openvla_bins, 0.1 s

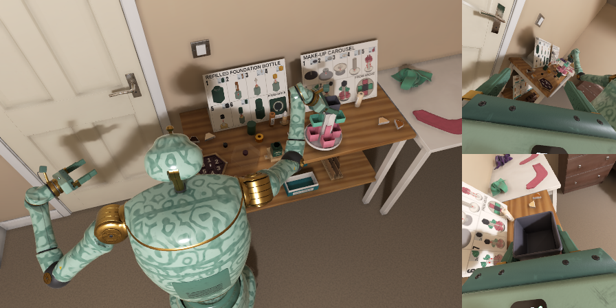R 459 -214 1504, 84 19 51, 18 78 -60, 60. L -573 53 1332, 71 -54 45, 67 32 -67, 110. Base. Camera 1338, -5 -59 -80

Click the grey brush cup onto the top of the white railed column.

128 128 128 128 128 128 115 128 128 128 128 128 128 255 128 128 128
